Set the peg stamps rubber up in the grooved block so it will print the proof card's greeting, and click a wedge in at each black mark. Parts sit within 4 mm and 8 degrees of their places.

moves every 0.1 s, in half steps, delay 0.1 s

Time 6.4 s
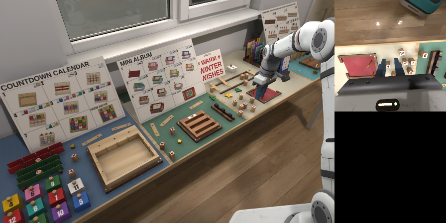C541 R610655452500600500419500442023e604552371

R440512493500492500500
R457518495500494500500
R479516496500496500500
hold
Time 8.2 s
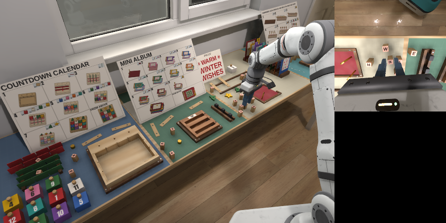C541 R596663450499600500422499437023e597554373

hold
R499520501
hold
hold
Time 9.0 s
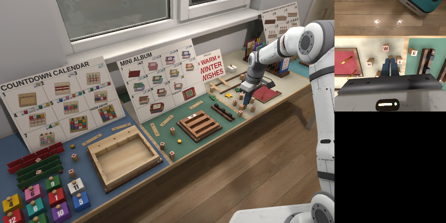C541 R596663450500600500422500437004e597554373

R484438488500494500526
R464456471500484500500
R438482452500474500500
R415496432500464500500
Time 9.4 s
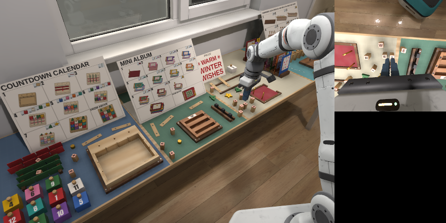C541 R590654446500600500428500430008e595548367

R400498420500456500500
R392498413500452500500
R391498411499452501500
R391500411499452501500
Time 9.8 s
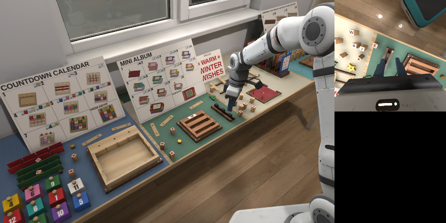C541 R568653428500600500455501411030e586540357

R389500413500452500500
R389500413500452500500
R391502411499452501500
R391506411499452501500
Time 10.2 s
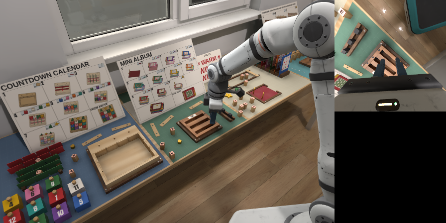C541 R544653409500600501490501401030e576535346

R391510411499452501500
R389512413499452501500
R391514414499452501500
R398514418500456500500
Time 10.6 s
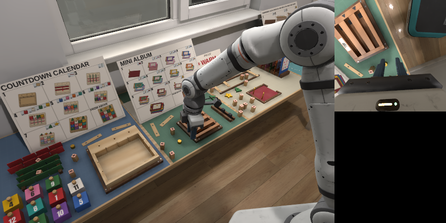C541 R521656390500600500526500403030e566534338

R410512430500462500500
R437510450499472501500
R461506471499482501500
R481502488
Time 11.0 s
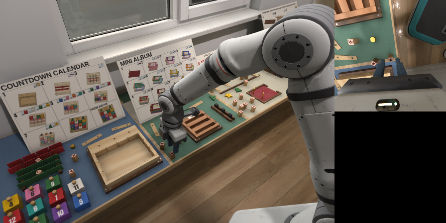C541 R504658377500600500550500413030e557536333

hold
hold
hold
R501510501
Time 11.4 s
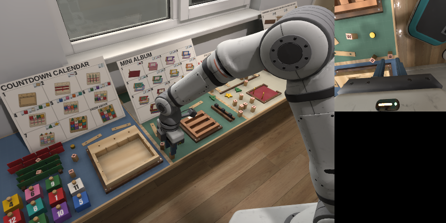C541 R503658376500600500551500414030e556537332

R504520501
R504526501500502500500
R501526501
R500522500
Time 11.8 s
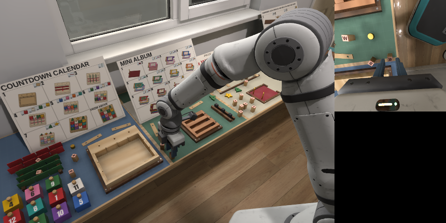C541 R503663376500600500550500414030e554538334

R500518500
R500510500
R500504500
hold
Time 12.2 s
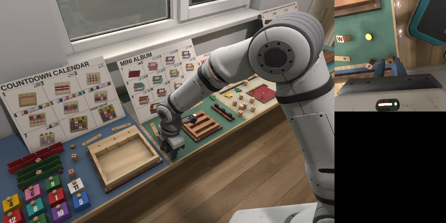C541 R503666376500600500550500414030e552540335

R500500500500500500477
hold
hold
hold
hold
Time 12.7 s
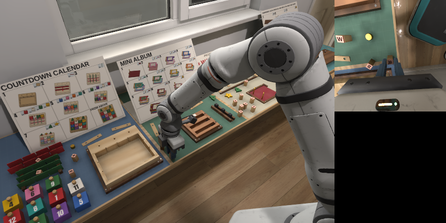C541 R503666376500600500550500414016e552540335

hold
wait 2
R500482500
R500462500
R503436503500506500500
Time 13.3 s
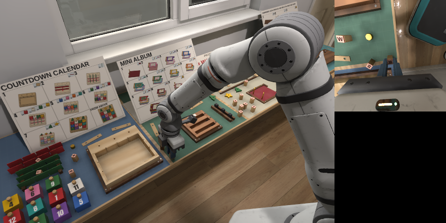C541 R503665376500600500550500414015e553539335

R506422506500514500500
R510434515499536501500
R516462524497558500500
R522486535499580499500
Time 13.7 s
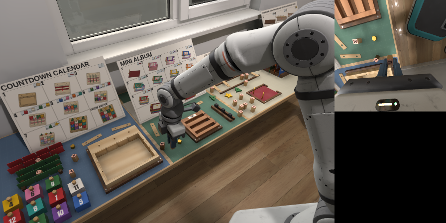C541 R505650378499600500538501407015e560534331

R526496542500596500500
R528500543500602500500
R528500543500602500500
R528500543500604500500
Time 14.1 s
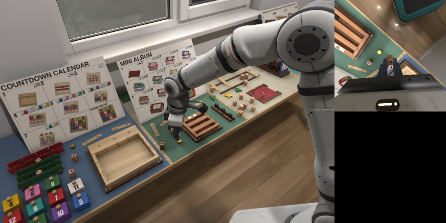C541 R510648386499600500471500404015e562534334

R529500545500604500500
R529502545500604500500
R528504543500602500500
R528508543500602500500
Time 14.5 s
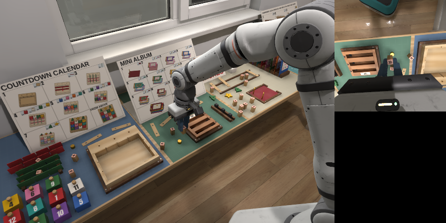C541 R516649396500600500412500453015e564535338

R528512543500604500500
R528514543500604500500
R528514543500602500500
R526514539500596500500
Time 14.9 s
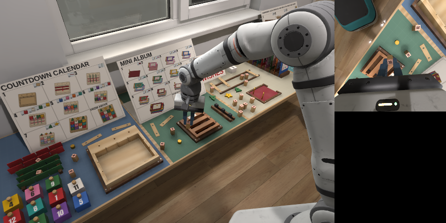C541 R522651405500600500404500529015e565538344

R522514535500584500500
R516510524500560500500
R510506515500536500500
R504502507501516499500
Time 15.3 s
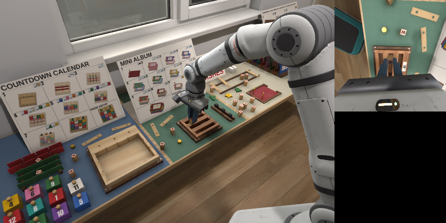C541 R527654413500600500438500579015e566540349

hold
R500500500500500500500
hold
hold
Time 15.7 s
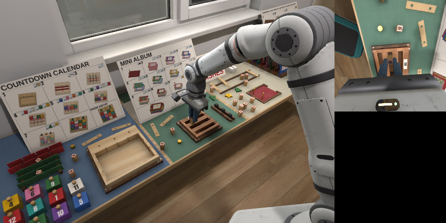C541 R528654414501600500444500583015e566541350

R500508497500502500500
R500520497
R499524499
R499524501501500501500
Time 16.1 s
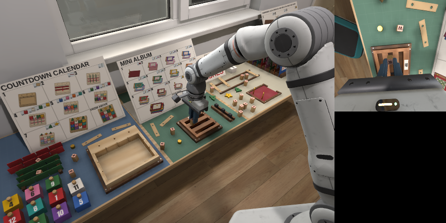C541 R528657413501600500445500583015e566542351

R499522499
R499522499
R499518499
R499514499
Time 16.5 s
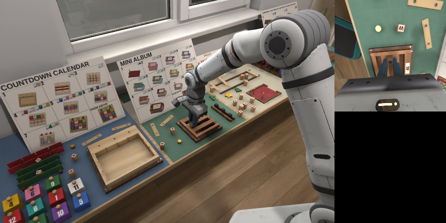C541 R527662413500600500445500583015e565543352

R499510499
R500506500
hold
hold
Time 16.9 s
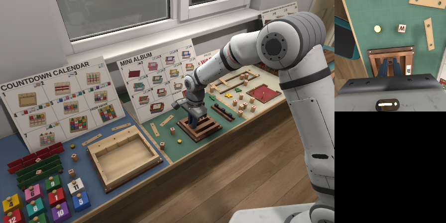C541 R527664413500600500445500583015e564544353

hold
R500500500500500500512
hold
hold
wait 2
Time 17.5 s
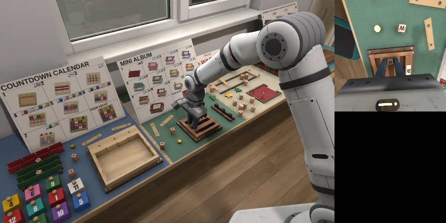C541 R527664413500600500445500583027e564544353

hold
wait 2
R501484499
R503466500
R514450505
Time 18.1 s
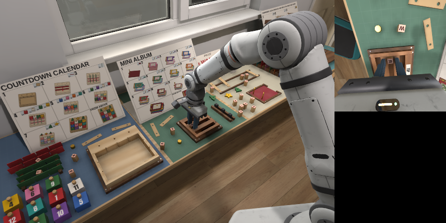C541 R527662413500600500445500583027e564544353

R534448514500502500503
R567466526500504500500
R595488536500504500500
R617500546499506499500
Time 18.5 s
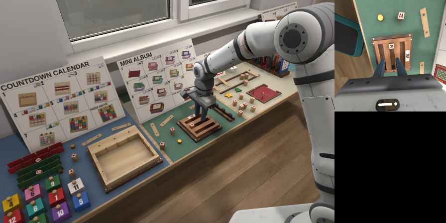C541 R538653417500600500446499584030e570540350

R627500550500506500500
R633504553500506500500
R631508551500506500500
R620516549501506499500
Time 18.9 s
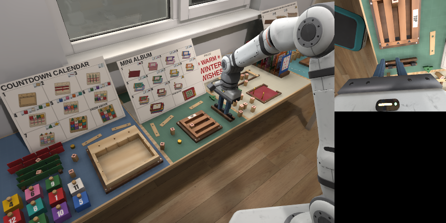C541 R565654428499600500450500587030e582540355

R605522540500506497500
R577520530
R547514518
R520504508
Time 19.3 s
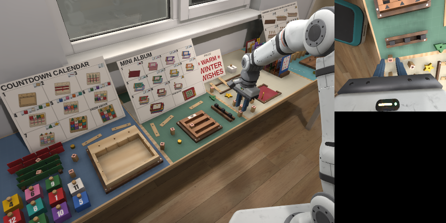C541 R585658436499600499453500588030e592543362

hold
hold
hold
hold
